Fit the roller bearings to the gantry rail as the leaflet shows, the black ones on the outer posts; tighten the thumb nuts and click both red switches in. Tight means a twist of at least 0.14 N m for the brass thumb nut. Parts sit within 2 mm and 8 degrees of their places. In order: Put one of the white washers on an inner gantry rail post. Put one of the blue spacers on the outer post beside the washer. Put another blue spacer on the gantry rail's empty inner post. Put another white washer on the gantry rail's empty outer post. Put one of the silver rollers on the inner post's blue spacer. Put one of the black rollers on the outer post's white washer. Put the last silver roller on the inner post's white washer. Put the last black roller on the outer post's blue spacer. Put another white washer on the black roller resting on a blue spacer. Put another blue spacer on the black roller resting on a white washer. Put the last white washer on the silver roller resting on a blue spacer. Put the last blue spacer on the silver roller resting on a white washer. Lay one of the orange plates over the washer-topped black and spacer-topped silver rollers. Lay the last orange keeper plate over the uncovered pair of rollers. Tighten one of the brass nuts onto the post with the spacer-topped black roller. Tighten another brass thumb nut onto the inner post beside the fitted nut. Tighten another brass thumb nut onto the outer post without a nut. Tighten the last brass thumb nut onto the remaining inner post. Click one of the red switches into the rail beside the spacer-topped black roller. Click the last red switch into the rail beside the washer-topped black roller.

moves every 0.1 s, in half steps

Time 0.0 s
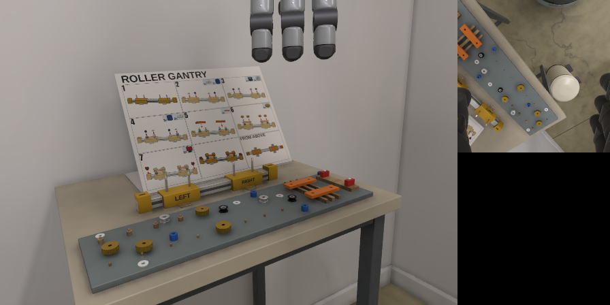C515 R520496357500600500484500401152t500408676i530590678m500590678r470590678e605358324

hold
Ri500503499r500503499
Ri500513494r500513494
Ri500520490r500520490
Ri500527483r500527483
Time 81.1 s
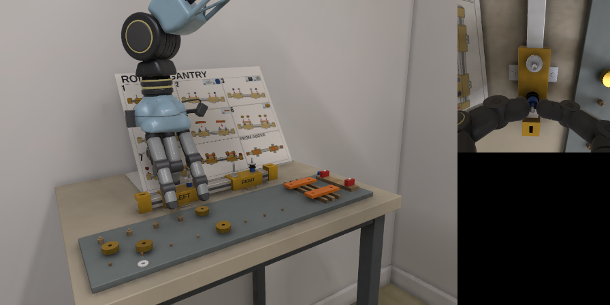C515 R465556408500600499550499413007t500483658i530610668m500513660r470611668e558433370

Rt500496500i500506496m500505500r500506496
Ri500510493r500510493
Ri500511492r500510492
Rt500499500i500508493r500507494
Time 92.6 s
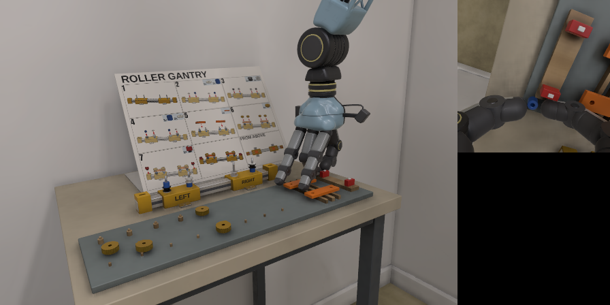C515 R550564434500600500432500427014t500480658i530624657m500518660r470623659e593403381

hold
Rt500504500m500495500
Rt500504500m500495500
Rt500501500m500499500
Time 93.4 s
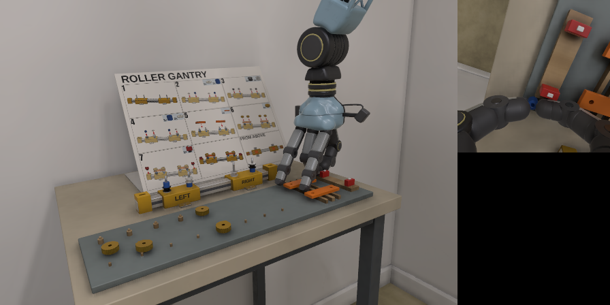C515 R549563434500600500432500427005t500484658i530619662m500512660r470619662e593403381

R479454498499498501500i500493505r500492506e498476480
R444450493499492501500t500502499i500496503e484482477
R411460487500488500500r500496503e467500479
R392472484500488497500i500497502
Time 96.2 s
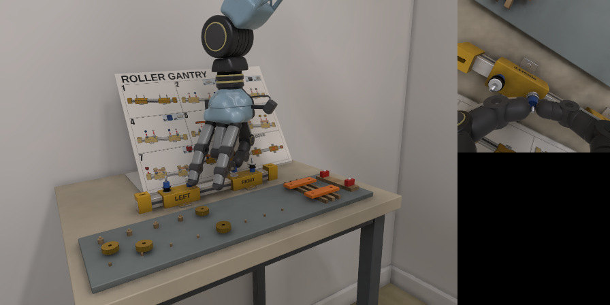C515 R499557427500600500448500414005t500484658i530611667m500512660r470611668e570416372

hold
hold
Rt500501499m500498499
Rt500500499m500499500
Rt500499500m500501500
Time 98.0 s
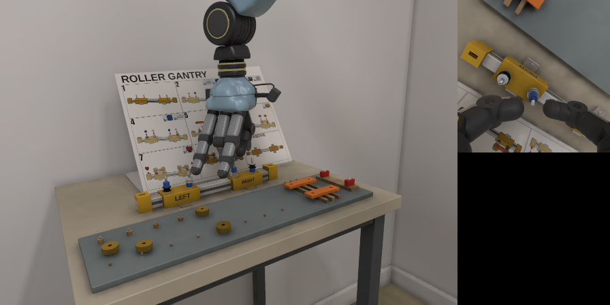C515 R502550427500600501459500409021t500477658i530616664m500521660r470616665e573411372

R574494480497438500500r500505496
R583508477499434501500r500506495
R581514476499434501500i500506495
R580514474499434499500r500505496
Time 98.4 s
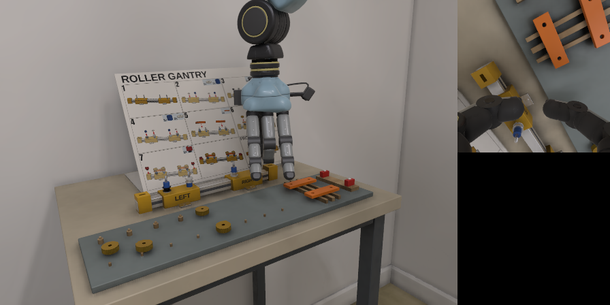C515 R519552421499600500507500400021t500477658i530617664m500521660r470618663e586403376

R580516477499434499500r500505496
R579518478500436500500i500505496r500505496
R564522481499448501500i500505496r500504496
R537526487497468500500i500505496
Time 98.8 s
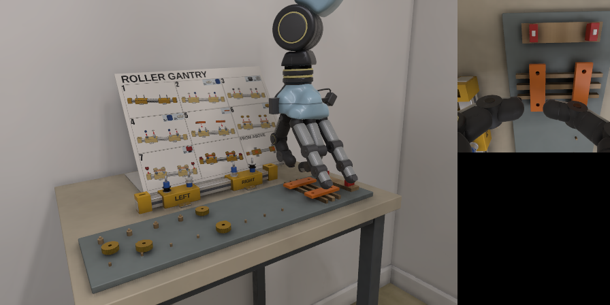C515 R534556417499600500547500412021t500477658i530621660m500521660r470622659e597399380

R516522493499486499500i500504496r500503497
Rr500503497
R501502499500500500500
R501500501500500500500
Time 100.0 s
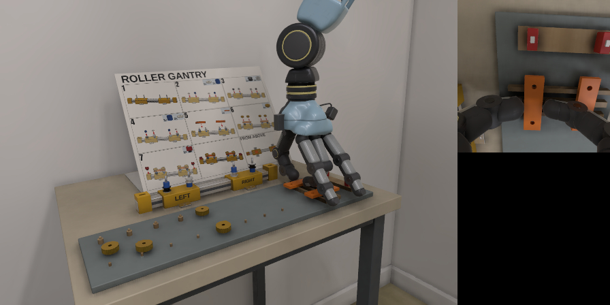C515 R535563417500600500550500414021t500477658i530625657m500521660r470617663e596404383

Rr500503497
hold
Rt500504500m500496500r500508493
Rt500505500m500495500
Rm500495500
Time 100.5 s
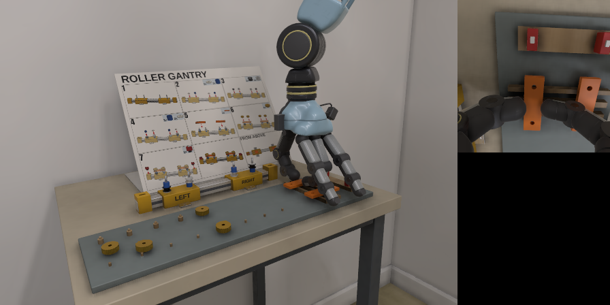C515 R535563417500600500550500414015t500479658i530625657m500518660r470620661e596404383

Rt500499500m500499500
Rt500501499i500498502m500497498r500503497
Ri500493506m500496497r500499501
R499490501t500502499i500493506m500496498r500497503
R494468503i500492506r500496503e503482489
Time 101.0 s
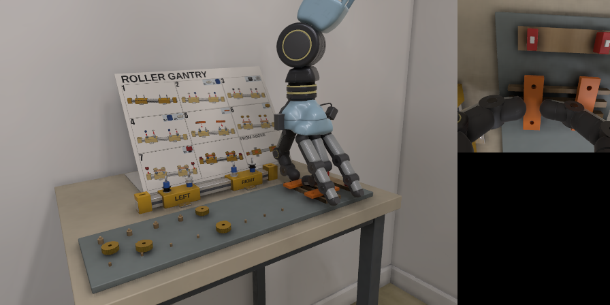C515 R535563417500600500550500413014t500479658i530619661m500517660r470619662e597403383

R473454512i500492506r500496503e499484487
R444452525i500492506r500497503e488500493
R420462537t500503498i500492505r500496503
R411468542r500498502
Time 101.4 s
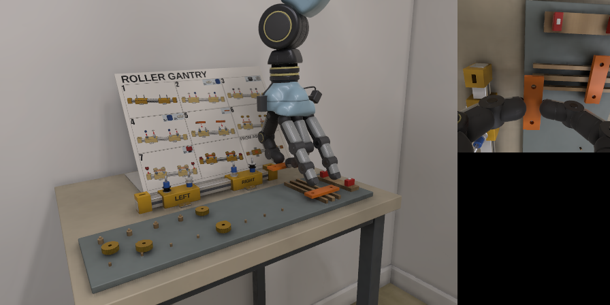C515 R524553422500600500550500414014t500479658i530610668m500517660r470614666e594403381

R414472540i500496502
R421474536
R437484529
R457494521
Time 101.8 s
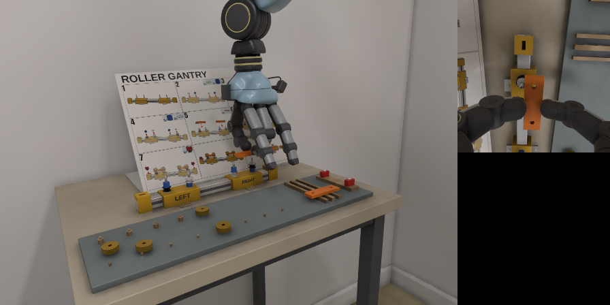C515 R508548430500600499550499414014t500479658i530606670m500517660r470613667e587411383

R477502511
hold
hold
hold
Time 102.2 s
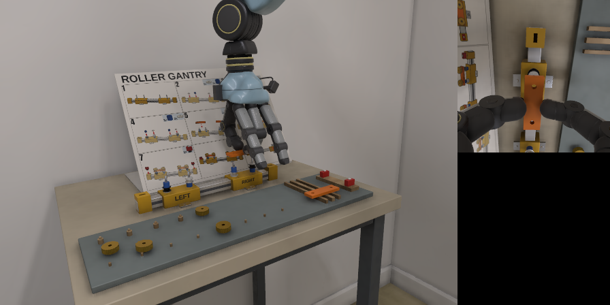C515 R505548431500600500550500413014t500479658i530606670m500517660r470613667e585413383

R500506500
R500512500
R500516500
R500514500
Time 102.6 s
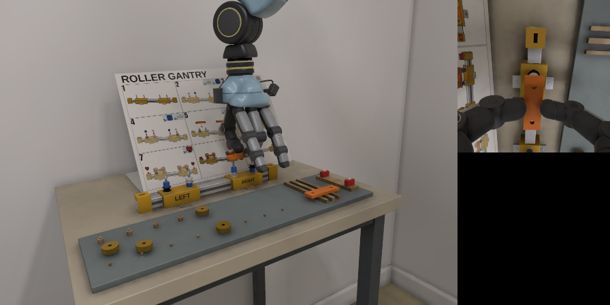C515 R505550431500600500550500413014t500479658i530606670m500517660r470613667e585415383

R500512500
R500510500
R500512500
R500514500
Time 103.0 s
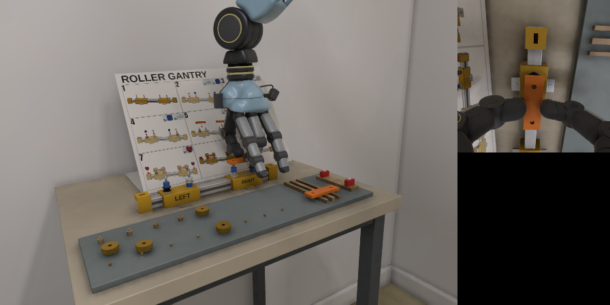C515 R505553431500600500550500413014t500479658i530606670m500517660r470613667e584416384

R500514500
R500510500
hold
hold
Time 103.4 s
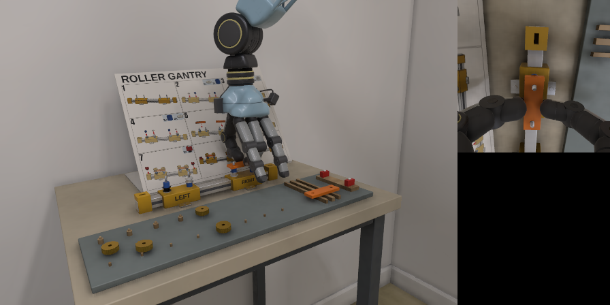C515 R505555431500600500550500413014t500479658i530606670m500517660r470613667e584417384

hold
Rt500502499m500497499
Rt500501500m500499500
Rt500499500m500501500
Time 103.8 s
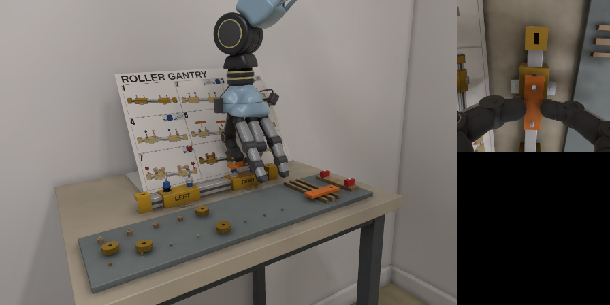C515 R505555431500600500550500413014t500479658i530606670m500517660r470613667e584417384

hold
Rt500498500m500502500
Rt500497500i500505497m500503500r500503498
Rt500498500i500512492r500507494
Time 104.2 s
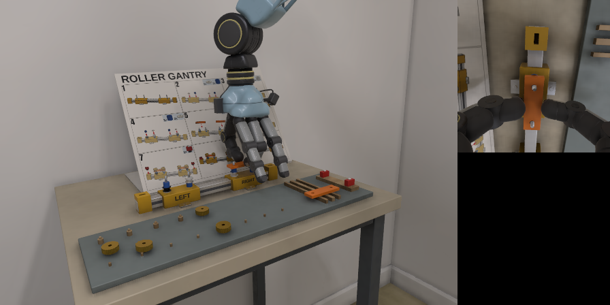C515 R505555431500600500550500413017t500478658i530606670m500519660r470613667e584417384

Ri500513491r500507494
R501496499i500511492r500508493
R506476497i500507494r500509492
R514456489i500505496r500507494
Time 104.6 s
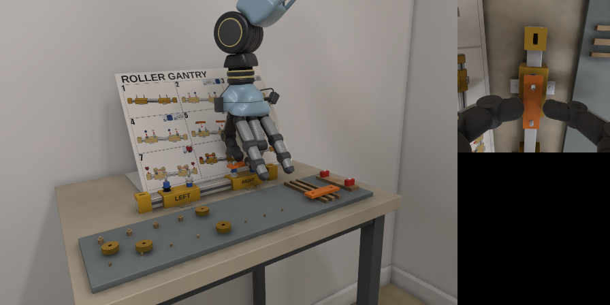C515 R505553431500600500550500413020t500477658i530621660m500521660r470619662e585416384

R543466467
R572492449r500505496
R585510439r500503497
R587512438
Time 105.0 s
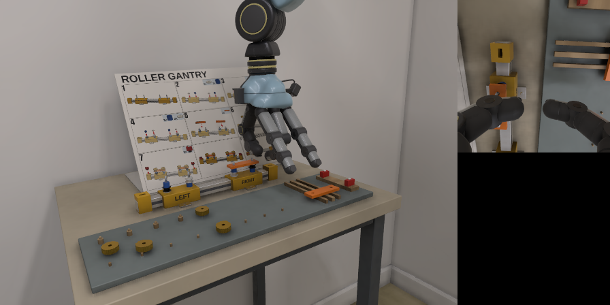C515 R518550422500600500550501413021t500477658i530625657m500521660r470624658e592404380

R587514435
R587514438
R582516442
R571518450
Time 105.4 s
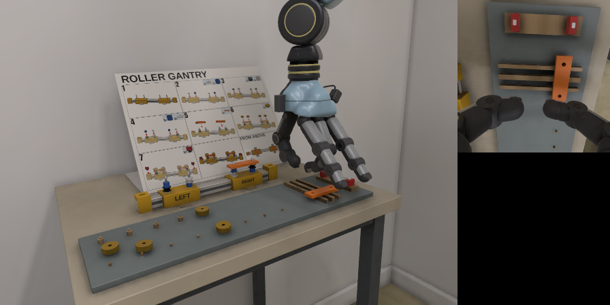C515 R536554409499600501550501414021t500477658i530625657m500521660r470625657e598394376

R546524465
R525524482
R510518493
hold
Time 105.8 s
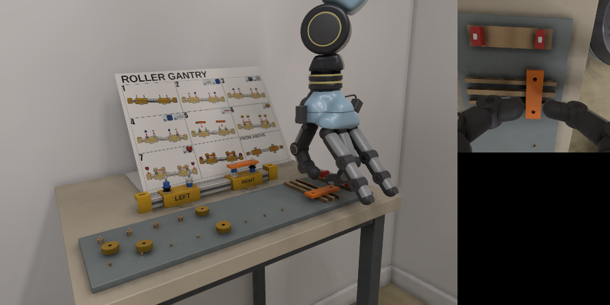C515 R543558404500600500550500414021t500477658i530625657m500521660r470625657e599393376

hold
hold
R500512500
R500522500
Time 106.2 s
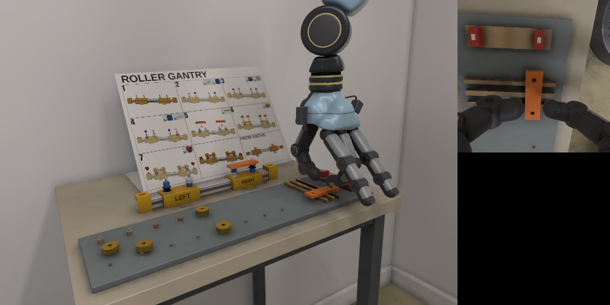C515 R543559404500600500550500414021t500477658i530625657m500521660r470625657e598394376

R499524499
R499518499
R500510500
hold
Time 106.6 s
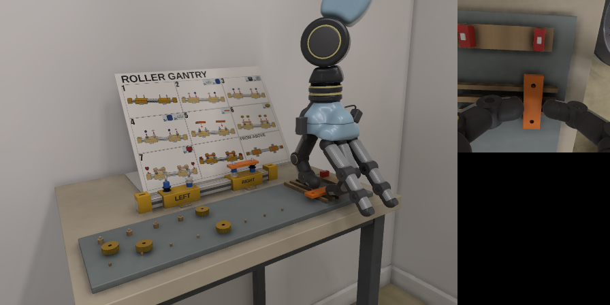C515 R543563403500600500550500414021t500477658i530625657m500521660r470625657e597396377

hold
hold
Rt500502500m500498500
Rt500505500m500495500
hold
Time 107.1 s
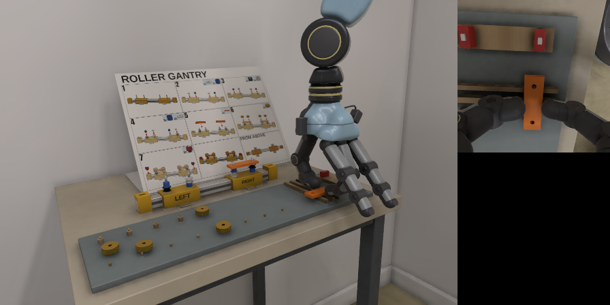C515 R543563403500600500550500414015t500479658i530625657m500518660r470625657e597396377

Rt500504500m500495500
Rt500500499m500498499r500499501
Rt500501498i500497503m500496497r500494505
R499498499i500494505r500493506
R492478500t500503499i500493506m500496499r500492506
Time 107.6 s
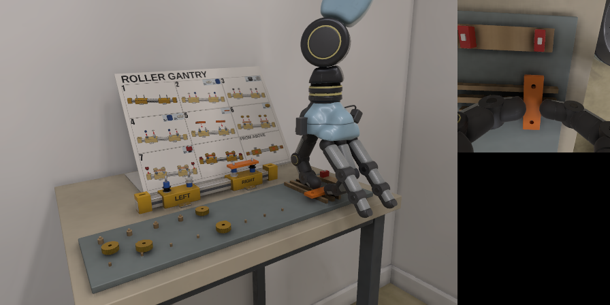C515 R543563403500600500550500414014t500479658i530622660m500517660r470620661e597396377

R477458502i500493505r500492506
R445456505i500494505r500492506
R412470509i500494504m500496498r500492505
R392482511i500495504r500493505
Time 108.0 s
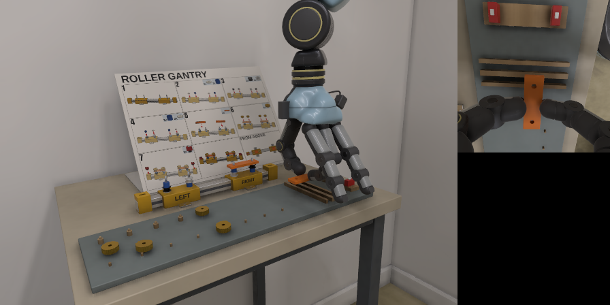C515 R532555405500600500550500413014t500479658i530614666m500517660r470611668e595395375

R389486511i500498501r500495503
R392486511i500498501e444536490
R391486509i500501499e442538488
R391486509
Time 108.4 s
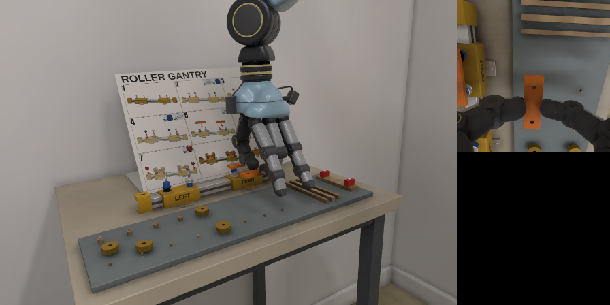C515 R509552407500600499550499413014t500479658i530607671m500517660r470606671e584403374

R392484511
R392486511
R392486508
R398488508
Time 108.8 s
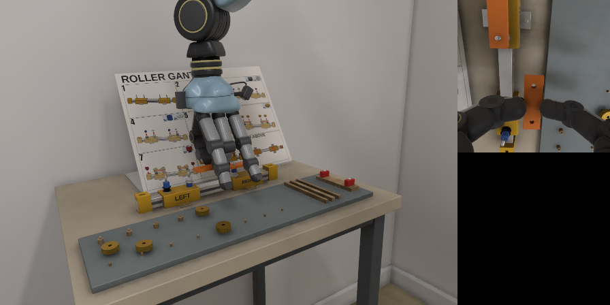C515 R486549409500600499550499413014t500479658i530609669m500517660r470606671e572414373

R409488508
R432498506
R457504504
R481506504
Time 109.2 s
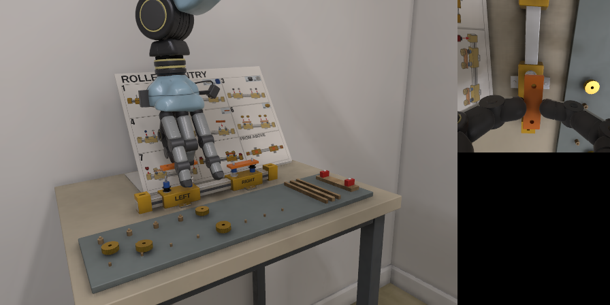C515 R471548411500600499550499413014t500479658i530609669m500517660r470606671e564425371

hold
hold
hold
R500504500
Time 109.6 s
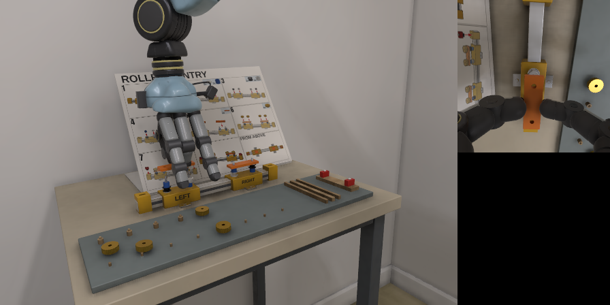C515 R470548411500600500550500413014t500479658i530609669m500517660r470606671e563425371

R500512500
R499514499
R500514500
R500510500
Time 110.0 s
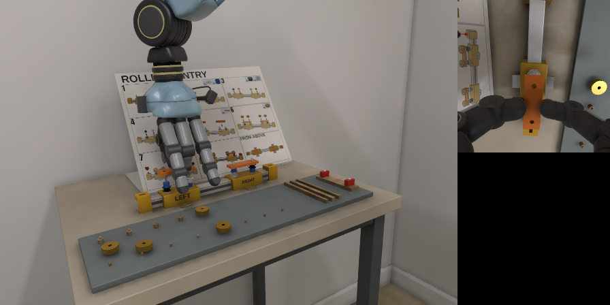C515 R470551411500600500550500413014t500479658i530609669m500517660r470606671e563427371

R501512499
R501512499
R501516499
R500514500
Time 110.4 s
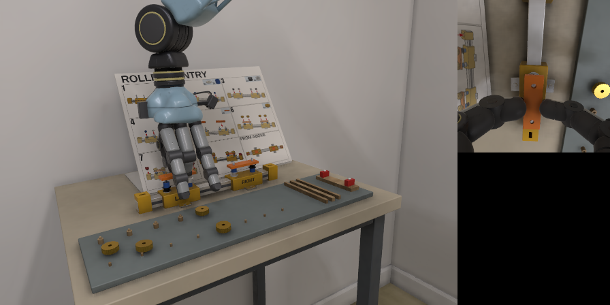C515 R470553411500600500550500413014t500479658i530609669m500517660r470606671e562428371

R500510500
R500504500
hold
hold
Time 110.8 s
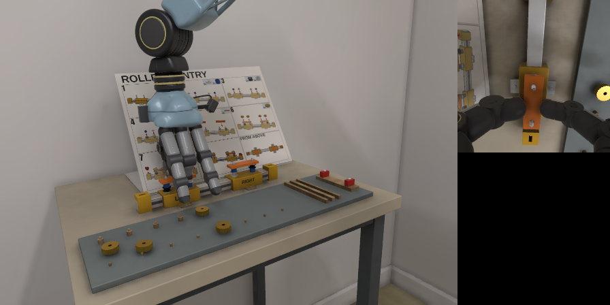C515 R470555411500600500550500413014t500479658i530609669m500517660r470606671e562429371

hold
hold
Rt500502499i500503498m500497499
Rt500501500i500501499m500499500
Rt500499500i500501500m500501500
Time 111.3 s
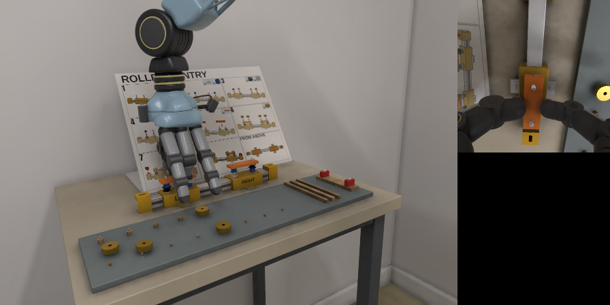C515 R470555411500600500550500413014t500479658i530610669m500517660r470606671e562429371

hold
Rt500498500i500499501m500502500
Rt500497500i500503498m500504500r500505497
Ri500508494m500504500r500512492
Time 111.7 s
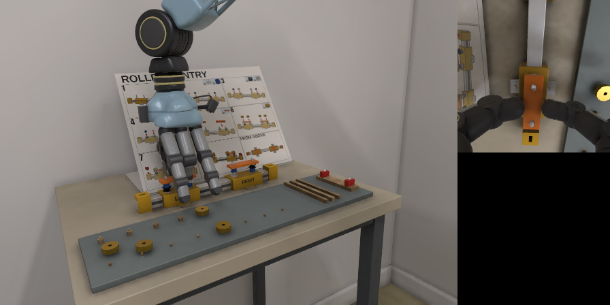C515 R470555411500600500550500413019t500477658i530612668m500520660r470608669e562429371

Rr500514490
Ri500506495r500512491
Ri500506495r500508494
R501496499r500505496
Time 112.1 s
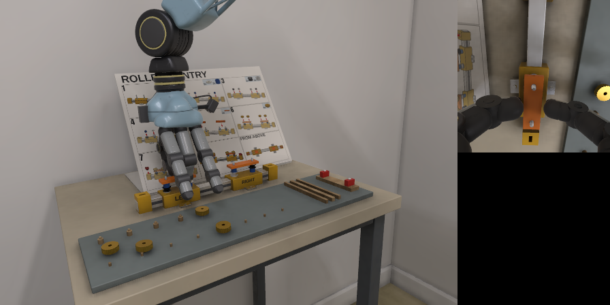C515 R470555411500600500550500413022t500476658i530619662m500522660r470623658e562429371

R506476492i500505496
R513458479i500505496
R530472450r500501499
R548506422
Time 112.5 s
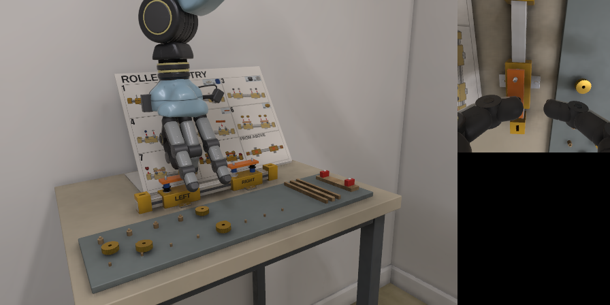C515 R473549406499600500550500413022t500476658i530623659m500522660r470624658e565421369

R555526410i500502498
R551528420
R536530445i500503497
R519530471
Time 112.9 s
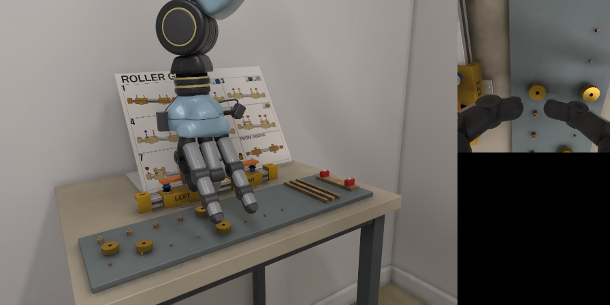C515 R484557389499600500550501413022t500476658i530622659m500522660r470623658e567411365

R507520490
hold
hold
hold
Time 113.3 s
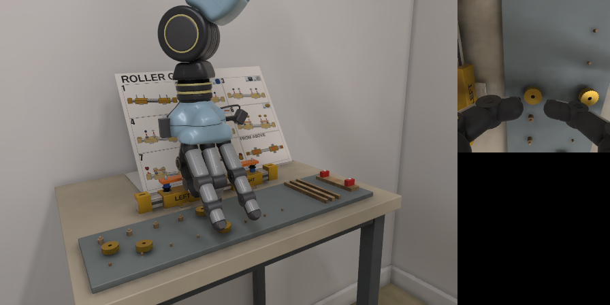C515 R484558388500600500550500413022t500476658i530622659m500522660r470623658e566412365

R500512500
R500522500
R500526500
R500520500
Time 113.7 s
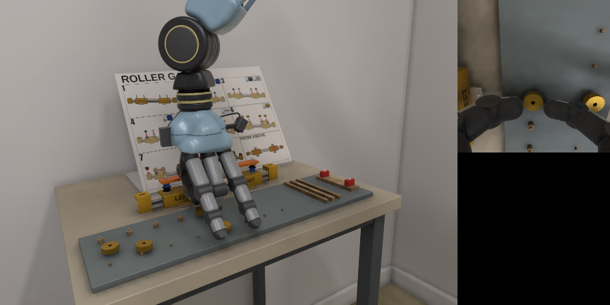C515 R484562388500600500550500413022t500476658i530622659m500522660r470623658e565415366

R500510500
hold
R499500499
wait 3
Rt500504500i500502498m500496500
Rt500505500m500495500
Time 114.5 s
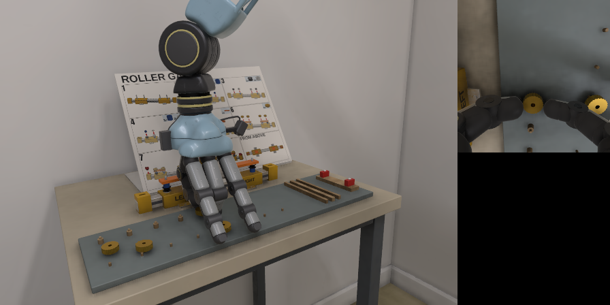C515 R484563388500600500550500413021t500476658i530622659m500521660r470623658e565416366

Rt500505500m500495500
Rt500500499m500499499
Rt500501498i500502498m500496497r500500499
Rt500503497i500499501m500493496r500497503
